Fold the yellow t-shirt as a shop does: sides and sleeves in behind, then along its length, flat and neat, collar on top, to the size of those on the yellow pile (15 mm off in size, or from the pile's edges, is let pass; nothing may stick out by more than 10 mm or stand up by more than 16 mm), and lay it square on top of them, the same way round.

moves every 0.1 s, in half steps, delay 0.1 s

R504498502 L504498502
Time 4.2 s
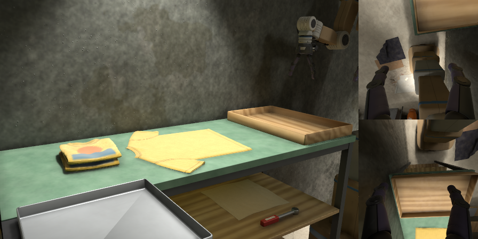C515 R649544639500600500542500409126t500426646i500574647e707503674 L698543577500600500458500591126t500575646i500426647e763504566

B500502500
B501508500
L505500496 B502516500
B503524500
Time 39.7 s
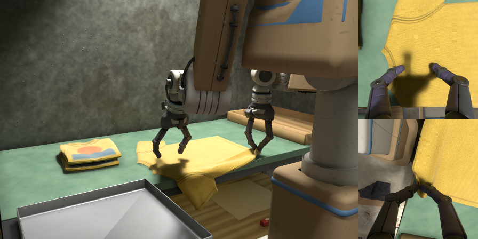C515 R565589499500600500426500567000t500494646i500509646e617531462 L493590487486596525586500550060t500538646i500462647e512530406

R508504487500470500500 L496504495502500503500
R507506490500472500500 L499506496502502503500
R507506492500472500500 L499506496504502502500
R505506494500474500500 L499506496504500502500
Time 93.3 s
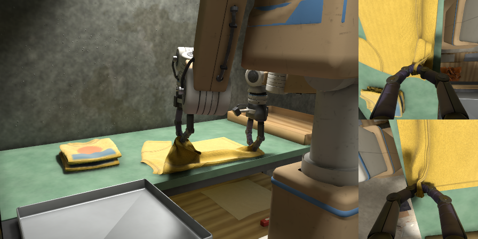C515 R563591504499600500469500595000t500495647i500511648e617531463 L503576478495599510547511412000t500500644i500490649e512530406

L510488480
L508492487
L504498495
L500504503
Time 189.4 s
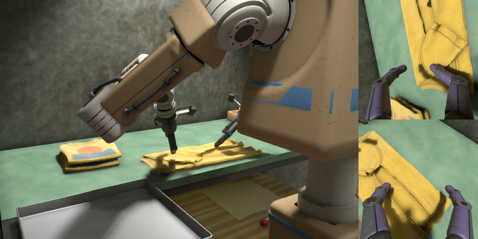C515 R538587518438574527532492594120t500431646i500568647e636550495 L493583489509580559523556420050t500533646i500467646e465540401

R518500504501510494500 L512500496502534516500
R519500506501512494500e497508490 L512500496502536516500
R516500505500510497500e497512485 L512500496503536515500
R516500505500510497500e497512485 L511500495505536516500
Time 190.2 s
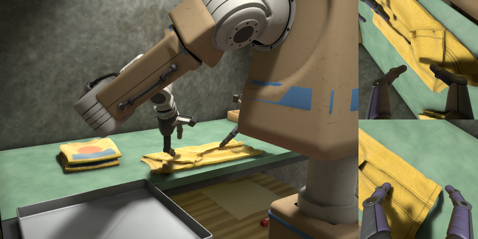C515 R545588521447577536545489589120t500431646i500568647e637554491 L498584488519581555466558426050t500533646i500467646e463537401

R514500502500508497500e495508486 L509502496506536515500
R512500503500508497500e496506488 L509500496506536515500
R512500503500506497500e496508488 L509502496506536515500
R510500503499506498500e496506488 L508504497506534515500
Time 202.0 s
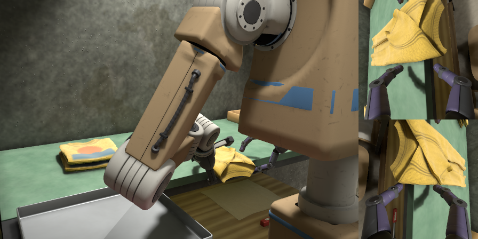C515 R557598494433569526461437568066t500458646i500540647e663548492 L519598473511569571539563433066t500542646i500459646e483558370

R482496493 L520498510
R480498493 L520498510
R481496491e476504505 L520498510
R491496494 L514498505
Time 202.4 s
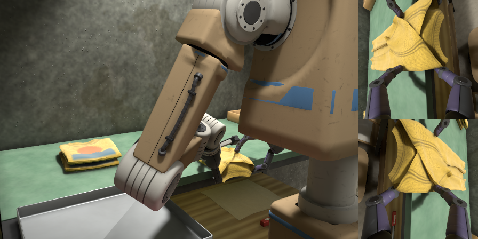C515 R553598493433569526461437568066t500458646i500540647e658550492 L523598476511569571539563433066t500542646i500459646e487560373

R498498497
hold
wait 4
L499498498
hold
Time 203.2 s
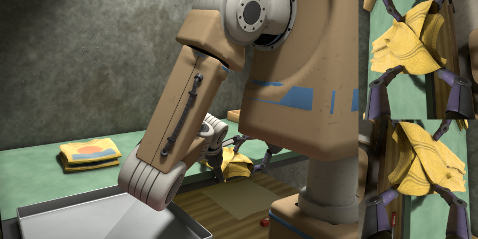C515 R552598492433569526461437568066t500458646i500540647e657550492 L524598476511569571539563433066t500542646i500459646e488561374

hold
hold
R501490494502500499500t500505500i500495500 L504492495t500495500i500505500
R501486492 L505484494
R503486490t500505500i500495500 L505484494t500495500i500505500
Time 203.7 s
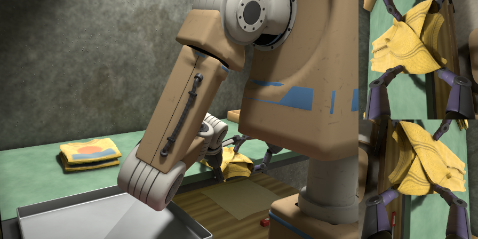C515 R552597492433570526461437567061t500461646i500539647e657550492 L524597476511569571539563433062t500540646i500461646e488561373

R502488493t500505500i500495500 L505490494t500495500i500505500
R504492495t500505500i500495500 L502494493t500495500i500505500
R504494495t500505500i500495500 L502494493t500495500i500505500
R502494493t500505500i500495500 L504492495t500495500i500505500
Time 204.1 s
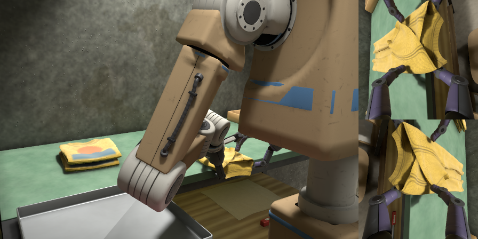C515 R552595491433570526461437567051t500466646i500534647e657550492 L525596475511569571539563433051t500534646i500466647e488560373

R502494493t500505500i500495500 L505494494t500495500i500505500
R502494493t500505500i500495500 L505494494t500495500i500505500
R505494494t500505500i500495500 L502494493t500495500i500505500
R505494494t500505500i500495500 L502494493t500495500i500505500
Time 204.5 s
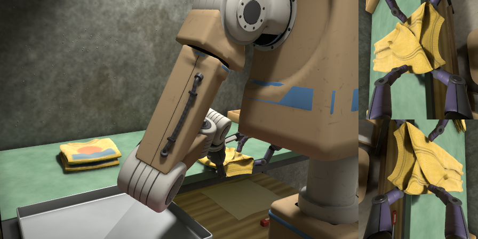C515 R553595490433570526461437567039t500472646i500528647e657550492 L526595474511569571539563433040t500528646i500472647e488561372

R502494493t500505500i500495500 L504494495t500495500i500505500
R502494493t500505500i500495500 L504494495t500495500i500505500
R502494493t500505500i500495500 L504494495t500495500i500505500
R504494495t500505500i500495500 L502494493t500495500i500505500
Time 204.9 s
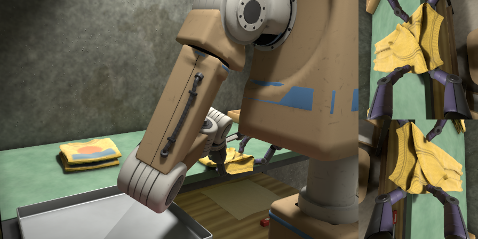C515 R553594489433570526461437567027t500478646i500522647e658550492 L526594473511569571539563433028t500522646i500478647e488561372

R504494495t500505500i500495500 L502494493t500495500i500505500
R502494493t500505500i500495500 L504494495t500495500i500505500
R502496493t500505500i500495500 L504496495t500495500i500505500
R502500493t500505500i500495500 L504498495t500495500i500505500
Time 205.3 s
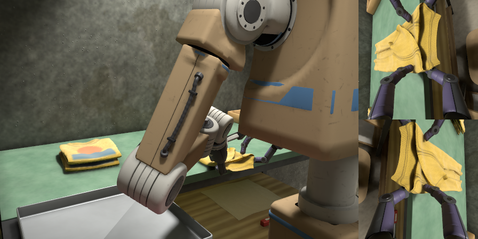C515 R554593488433570526461437567015t500485646i500517647e658550492 L527593472511569571539563433016t500516646i500483647e488560371

R504502495t500505500i500495500 L502500493t500495500i500505500
R504502495t500505500i500495500 L504502492t500495500i500505500
R504502495t500505500i500495500 L505502494t500495500i500505500
R502500493t500506500i500494500 L504502495t500495500i500506500
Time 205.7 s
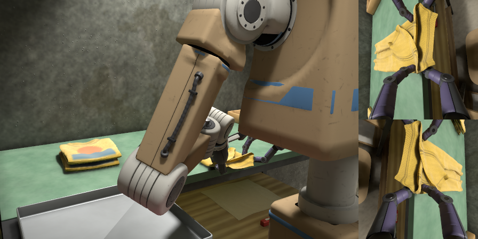C515 R554594487433570526461437567004t500491646i500511647e659550491 L527593471511569571539563433004t500510646i500489647e488561370

Rt500506499i500493499 Lt500494500i500506500
R502498496t500507499i500492499 Lt500494499i500508499
Rt500506497i500491496 Lt500496498i500506497
Rt500513494i500481491 Lt500490495i500516493
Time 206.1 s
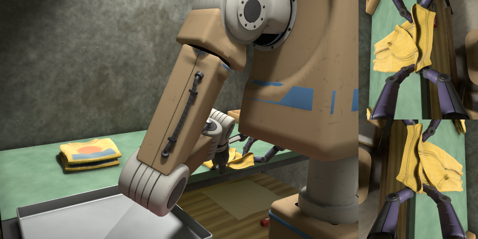C515 R555594487433570526461437567001t500493648i500511649e659551490 L527594470511569571539563433002t500507648i500489649e489561369

Rt500519490i500473486 Lt500484492i500524488
Rt500520490i500472485 Lt500481490i500528485
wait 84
R498490501 L501490502497500500500
R496482505 L499480506
R495476506 L498476507
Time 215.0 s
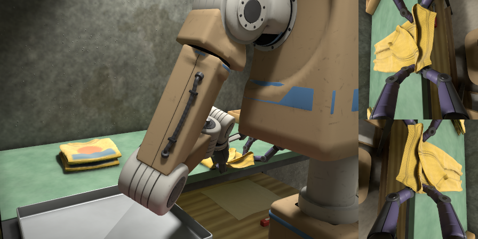C515 R554593487433570526461437567000t500494647i500510648e659551491 L527593471511570571539562432000t500507647i500490648e489561370

R496474505 L498474507
R495470506 L498472507
R494468509 L497470510
R493468510e474482529 L495468514
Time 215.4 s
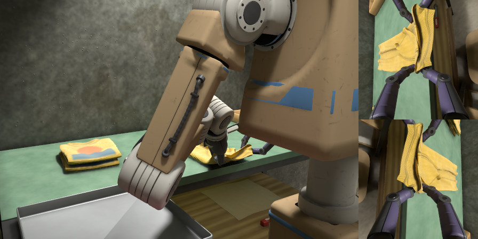C515 R553587489433569526461437567000t500494647i500510648e657549493 L526587473511570571539562432000t500507647i500490648e488561374

R491468511 L493468515498498501500
R491470514 L492470516
R490472517 L490472517e497488581
R490472520500500497500 L490474520498500501500e477472584
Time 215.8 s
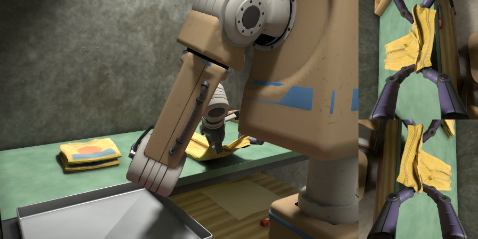C515 R551580492433569526461437567000t500494647i500510648e651545499 L524580477510570571540563433000t500507647i500490648e489561386

R489474523 L488476524e460458581
R486476525 L485478523e450450571
R486480525500502497500 L485480523e454446556
R485480523 L484480526498500501500e463450544
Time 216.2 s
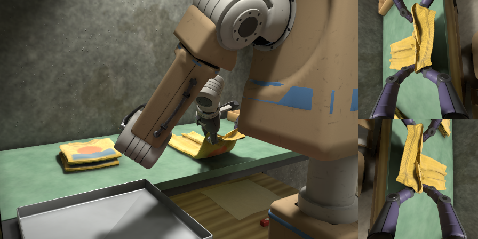C515 R548575498433570527461437567000t500494647i500510648e643540505 L521575482509570571539563433000t500507647i500490648e481553401

R484480526 L483482527498500501500e470458534
R483482527500500497500 L484482529498500501500e474462529
R483486527 L486484528e475464523
R484488526 L484486526500498500500e477466517
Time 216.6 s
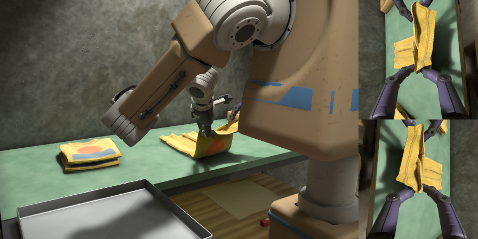C515 R544572504435571528460437567000t500494647i500510648e638536508 L518572488508571570539562432000t500507647i500490648e474544409

R484488526500502500500 L483488527e479468513
R484490526502502499500 L486490528500500500500e482470513
R484492529 L484492526e484468512
R484494529 L484494526498500501500
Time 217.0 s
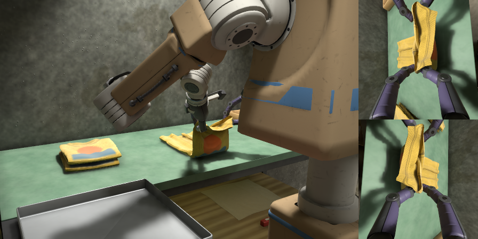C515 R540570511436571528461437567000t500494647i500510648e635533510 L513570495507571570539562432000t500507647i500490648e469536413

R486494528 L483494527
R486496528502502499500 L484496526501498502500
R484496526 L484496526
R484498526 L484498526
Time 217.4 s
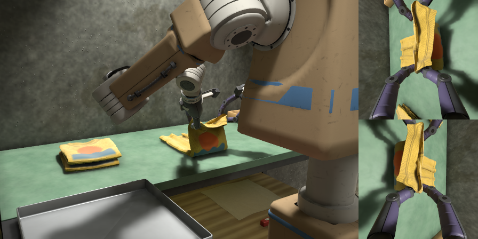C515 R537570517436572529460437567000t500494647i500510648e634532510 L510570501506572569539562432000t500507647i500490648e469534415

R484500526 L484500526
R491498514 L493500515
hold
hold
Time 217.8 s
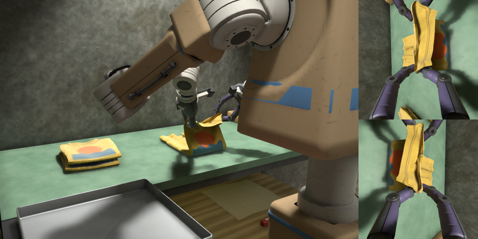C515 R534570522436572529460438567000t500494647i500510648e632532510 L507571506506572569539562432000t500507647i500490648e469534416

L500496497
R502498499
R501498502 L500496500
R499498506502502499500 L496496505
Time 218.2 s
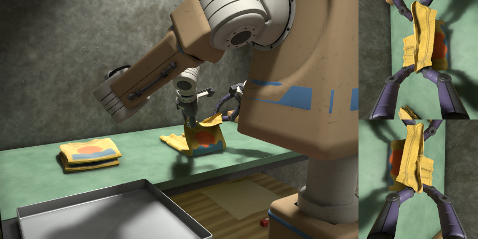C515 R534570522436571529461437567000t500494647i500510648e632532510 L507571506506572570539562432000t500507647i500490648e469534416

R497498512 L493494510500500503500
R492498516 L491496514
R490498520 L491498519
R487500522500502500500 L488500521
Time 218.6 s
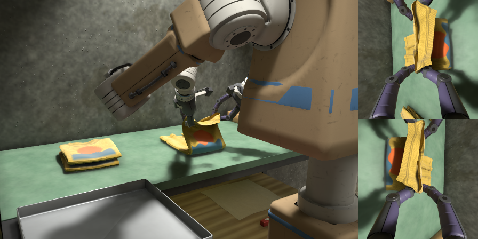C515 R533571525437572530461437567000t500494647i500510648e631531511 L505571509505572569539563432000t500507647i500490648e469533417

R485502523 L486502525500498500500
R484502526 L483504527
R486504528502500499500 L484504529
R484506529 L482506530501498502500
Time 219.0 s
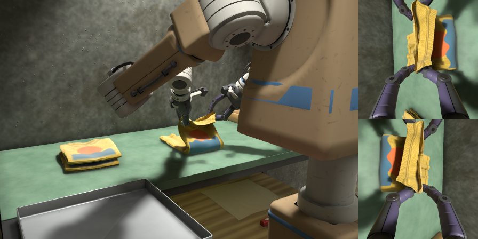C515 R529572531438572531461438568000t500494647i500510648e628530511 L502572515505572569539562432000t500507647i500490648e470532419

R482508530503502500500 L484508529
R486508528 L484508526
R488508524 L487508522
R490508520500500500500 L489508518
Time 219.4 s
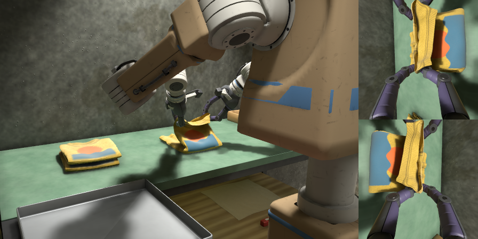C515 R525574538438572532461437567000t500494647i500510648e625529511 L498574522504572569539562433000t500507647i500490648e472531422

R492506516 L491506514
R494506512 L493504510
R496504508 L496504508
hold
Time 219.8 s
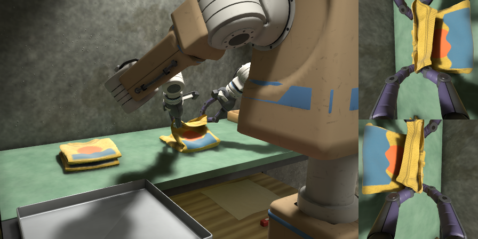C515 R523577541438572532461437568000t500494647i500510648e623529510 L496576525504572569539563433000t500507647i500490648e473530424

hold
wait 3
L500496497
R500496497e495498504 Le496492508
R500494497e495504506 L502494499e497500510
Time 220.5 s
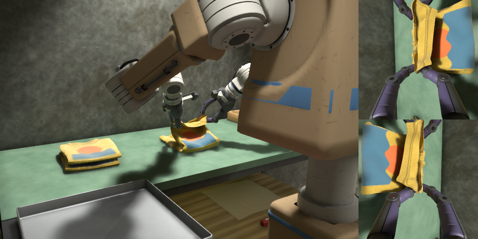C515 R523577542438572532461437567000t500494647i500510648e622529510 L496577525504572569539563433000t500507647i500490648e474530424

Re493512508 Le498512511
Re493516508 Le499516513
Re491518509 Le499518513
Re491518509 L500496497e498518514
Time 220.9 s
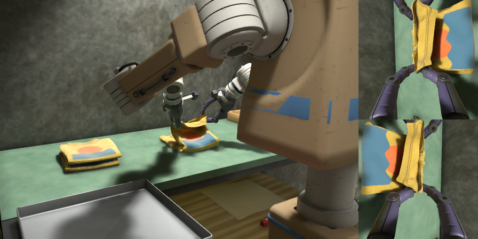C515 R523577542438572532462437567000t500494647i500510648e622531512 L496577526504572569539563433000t500507647i500490648e472532425

Re490518507 Le499516513
R502498499e492514506 Le499514513
Re492510506 L502496499e501510512
Le504508509
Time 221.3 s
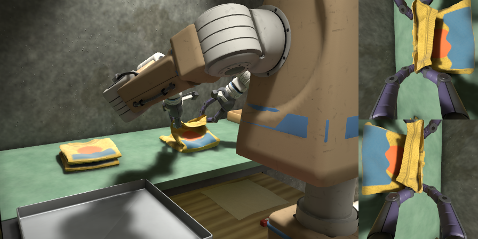C515 R523577542438572532461437567000t500494647i500510648e621535513 L496576526504572569539563433000t500507647i500490648e471536427

hold
L500498497
hold
hold
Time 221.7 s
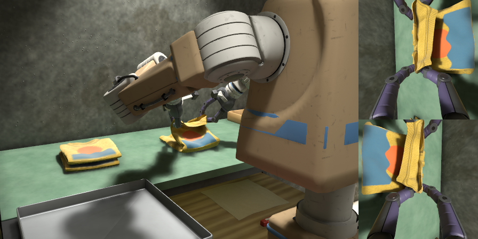C515 R523577542438572532461437567000t500494647i500510648e621536514 L496576526504572569539563433000t500507647i500490648e471537428

hold
hold
R500498497 L502498499498500501500
R497502502497498500500 L500504503
R494508509496498498500 L496508508497502500500
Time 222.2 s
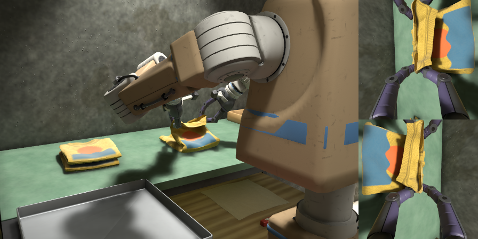C515 R523577542438572531461437568000t500494647i500510648e620536514 L496577526503572569539562432000t500507647i500490648e472537428

R494512512496500498500 L494512512496502498500
R494514509496500498500 L494514509496500498500
R494518509 L494518509496500498500
R494520512499500498500 L494520512498500497500
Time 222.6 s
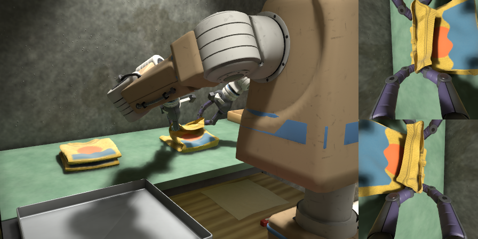C515 R521580544439574528460440569000t500494647i500510648e618535513 L494581528505574567539560430000t500507647i500490648e473537430

R494522512496500498500 L494522512498500497500
R493522510496500498500 L493522510497500500500
R496518508 L493518508497500500500
R499514506497500500500 L496514505496500498500
